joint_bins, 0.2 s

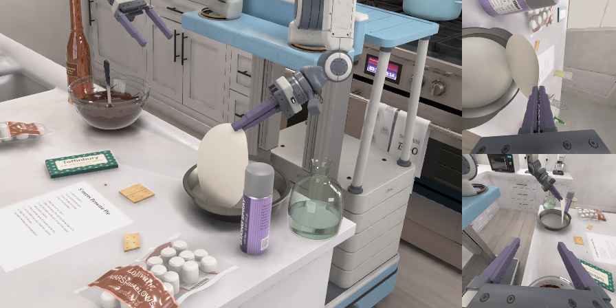R joints 14 28 121 58 73 32, 618 -65 264, -8 85 -52, 100 8 -3, 80. L joints 46 39 124 94 55 123, 706 342 186, 75 -40 -53, 56 -5 83, 2. Torso joints 865. Camera 1555 1169 738, -63 -63 -46, -72 69 5

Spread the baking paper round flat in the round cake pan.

128 128 128 128 128 128 255 140 135 138 126 129 111 0 128
